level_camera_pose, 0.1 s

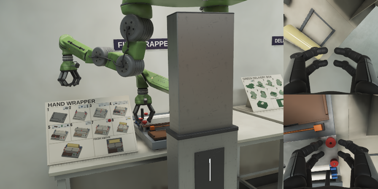R -2 348 1289, 0 100 -1, -98 0 -18, 40, tips 18 -28 146, 18 28 147, -18 27 147, -18 -27 147. L -425 151 1367, 0 100 0, -60 0 -80, 14, tips 18 15 131, 18 -15 131, -18 -15 130, -18 15 131. Base. Camera 462, -1 15 99, 100 4 0
R500587572500600499402500482040t500500500i500500500m500500500r500500500 L394538592500600500440500420014t500500500i500500500m500500500r500500500 B500500500

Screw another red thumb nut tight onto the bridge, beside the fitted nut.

R498587571501600499420500440040i500501500
